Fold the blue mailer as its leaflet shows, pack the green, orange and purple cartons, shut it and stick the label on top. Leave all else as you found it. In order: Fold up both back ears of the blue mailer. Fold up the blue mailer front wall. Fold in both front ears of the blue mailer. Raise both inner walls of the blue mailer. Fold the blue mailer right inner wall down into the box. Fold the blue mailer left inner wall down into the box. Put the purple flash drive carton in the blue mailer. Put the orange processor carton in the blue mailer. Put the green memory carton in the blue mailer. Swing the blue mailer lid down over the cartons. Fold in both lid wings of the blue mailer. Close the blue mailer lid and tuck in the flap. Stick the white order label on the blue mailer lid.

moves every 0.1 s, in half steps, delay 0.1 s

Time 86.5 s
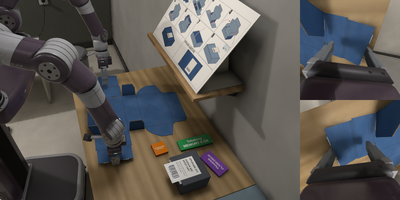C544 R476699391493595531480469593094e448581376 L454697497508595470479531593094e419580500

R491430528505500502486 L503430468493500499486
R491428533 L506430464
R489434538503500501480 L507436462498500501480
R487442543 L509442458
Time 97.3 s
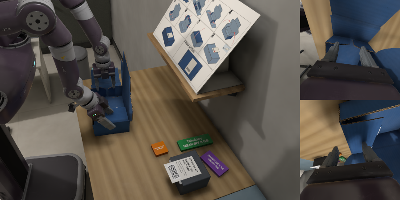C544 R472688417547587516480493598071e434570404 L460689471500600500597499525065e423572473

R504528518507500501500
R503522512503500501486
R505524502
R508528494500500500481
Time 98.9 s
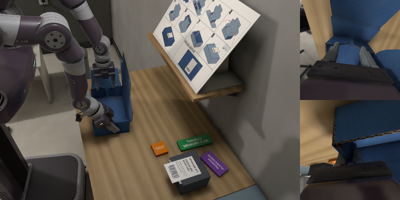C544 R476701417548587512479498598018e439582406 L460689471500600500597500525065e423572473

hold
R501502497496500500492
R499502498496500500492
R499504498
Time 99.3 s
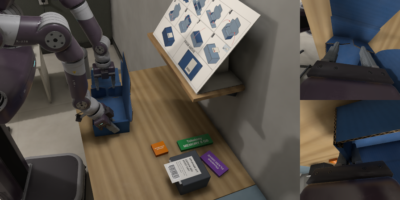C544 R476701416548587511479499598015e439582406 L460689471500600500597500525065e423572473

R499504498497500499500
hold
hold
R499500498
R500498496
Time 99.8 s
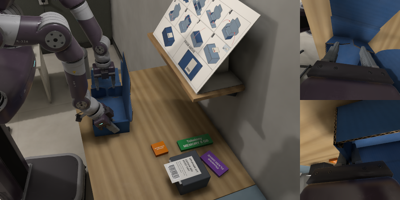C544 R476701416549587511479499598014e439581406 L460689471500600500597500525065e423572473

hold
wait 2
R500500500500500500497
R499502498500500500497
R499508498500502500506
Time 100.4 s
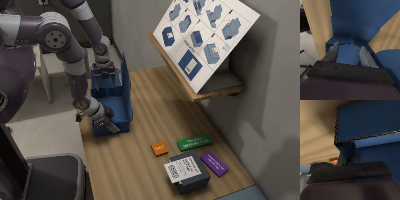C544 R476701416549587511479500598013e439581406 L460689471500600500597500525065e423572473

R499514498
R499520498
R499524498500500500500
R499526498500502500506
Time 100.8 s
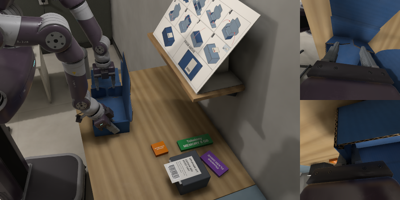C544 R476702416549587511479500598014e440583406 L460689471500600500597500525065e423572473

R499524498
R499520498
R499514498
hold
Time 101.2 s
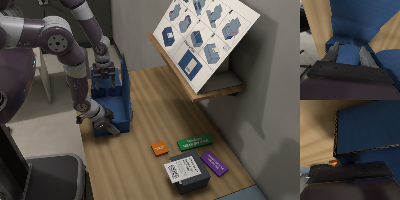C544 R476704416549587511480500598014e440585407 L460689471500600500597500525065e423572473

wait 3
R499512498500500500490 L496502500
L496490500500496500500
R499510498 L495472504502480499500
L495458509502462499500
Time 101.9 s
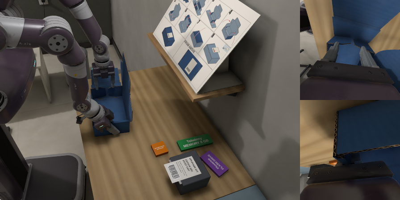C544 R476704416549587511479500598013e440584406 L459686472500600501595499532066e422570473

L489452525502442499500
L484452542502424499500
L482458557501414502500
L481472564500410500460
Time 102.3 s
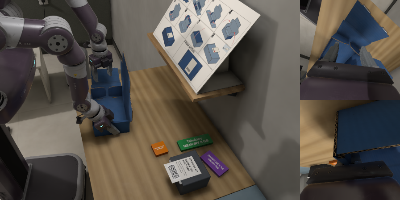C544 R476704416549587511479500598013e440585406 L456676480500600501565499576066e416561478

L483486569501408493460
L485496573500408487460
L490508573502418475467
L491520572504432465500
